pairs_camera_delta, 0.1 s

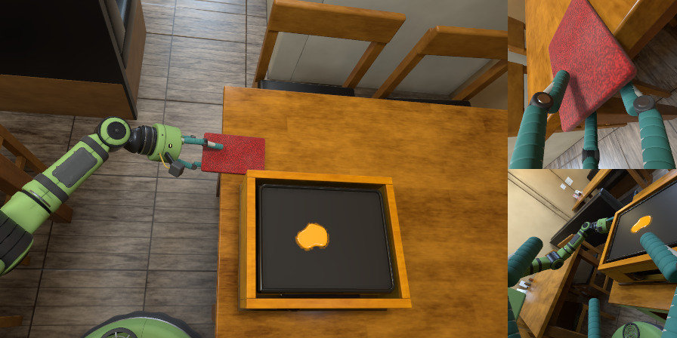R 214 293 481, -54 -79 30, 76 -31 57, 102. L -104 -41 847, 82 13 56, -20 98 7, 56. Camera 773, 15 -36 -92

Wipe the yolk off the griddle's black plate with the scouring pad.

R: position x=+0 y=+0 z=+0 | L: position x=+0 y=+0 z=+0 rotation rx=-0.5 ry=-0.2 rz=+0.0 grip=-40
